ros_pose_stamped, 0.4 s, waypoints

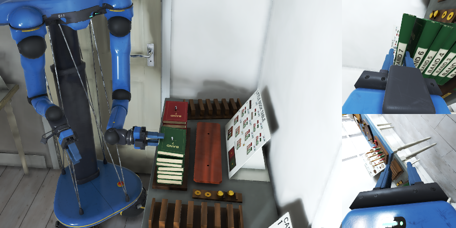R 430 -229 188, 81 0 -58, -58 0 -81, 43. L 553 126 207, 67 75 0, 0 0 -100, 29. Base. Camera 1569 -614 1209, -65 51 -57, 60 80 2
right_pose: {position: {x: 0.4295, y: -0.2285, z: 0.1879}, orientation: {x: -0.629, y: 0.629, z: -0.324, w: 0.323}}
right_gripper: {position: 0.0428}
left_pose: {position: {x: 0.5527, y: 0.1260, z: 0.2074}, orientation: {x: -0.661, y: 0.253, z: -0.251, w: 0.661}}
left_gripper: {position: 0.0293}
base: {forward: 0.0000, left: 0.0000, turn_left: 0.000}

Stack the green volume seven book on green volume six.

right_pose: {position: {x: 0.4290, y: -0.2287, z: 0.1883}, orientation: {x: -0.629, y: 0.629, z: -0.324, w: 0.323}}
left_pose: {position: {x: 0.5506, y: 0.1238, z: 0.2071}, orientation: {x: -0.658, y: 0.252, z: -0.252, w: 0.663}}
left_gripper: {position: 0.0287}
base: {forward: 0.0001, left: 0.0000, turn_left: 0.000}
